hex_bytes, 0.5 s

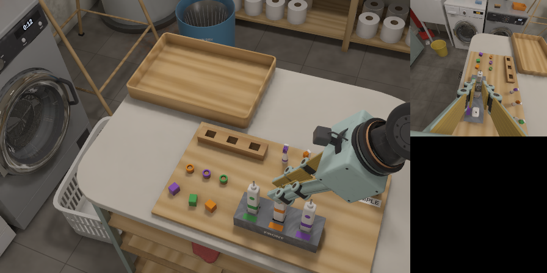R 94 789 490, -52 82 24, 40 -1 92, 19. Camera 1839, -6 78 62, 100 8 0

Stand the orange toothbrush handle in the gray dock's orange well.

7A77FC884800800800EFB
